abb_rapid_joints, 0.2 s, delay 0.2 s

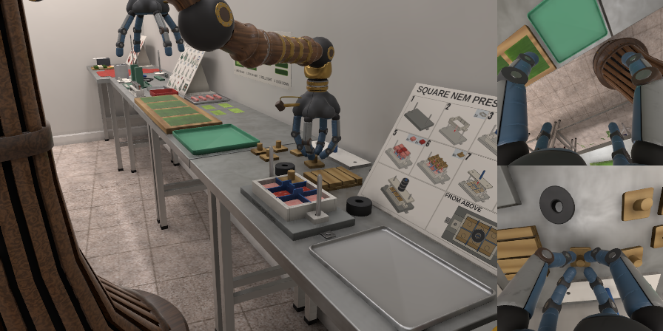R joints 37 22 -51 69 17 -84 -10, 654 -265 43, -1 0 -100, 94 35 -1, 28, tips 0 -24 179, 24 0 179, 0 24 178, -24 0 179. L joints 80 53 -111 136 50 -104 148, 425 251 325, 0 0 -100, 0 -100 0, 195, tips 0 110 179, 110 0 179, 0 -110 179, -110 0 179. Torso joints 591. Base. Camera -236 -1057 424, 59 73 -34, 77 -63 -2
T_ROB_R: MoveAbsJ [36.6,21.6,-51.1,69.4,16.9,-83.9,-9.9], vmax, fine, tool0;
T_ROB_R: g_MoveTo 28.4;
T_ROB_R: Set_thumb [0.0,-24.0,179.1];
T_ROB_R: Set_index [24.0,-0.3,179.1];
T_ROB_R: Set_middle [-0.1,24.0,178.5];
T_ROB_R: Set_ring [-24.2,-0.4,178.7];
T_ROB_L: MoveAbsJ [80.4,53.0,-110.9,136.0,50.1,-103.6,147.7], vmax, fine, tool0;
T_ROB_L: g_MoveTo 195.4;
T_ROB_L: Set_thumb [0.0,109.8,178.8];
T_ROB_L: Set_index [109.8,0.0,178.8];
T_ROB_L: Set_middle [0.0,-109.8,178.8];
T_ROB_L: Set_ring [-109.8,0.0,178.8];
Set_torso [591.2];
Set_base [0.0,0.0,0.0];

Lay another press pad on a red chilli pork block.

T_ROB_R: MoveAbsJ [36.0,21.8,-50.9,67.5,17.0,-82.1,-10.0], vmax, fine, tool0;
T_ROB_R: g_MoveTo 18.4;
T_ROB_R: Set_thumb [0.0,-17.0,179.1];
T_ROB_R: Set_index [17.0,-0.3,179.2];
T_ROB_R: Set_middle [-0.1,20.0,178.5];
T_ROB_R: Set_ring [-19.2,-0.4,178.7];
Set_base [-0.1,-0.1,0.0];
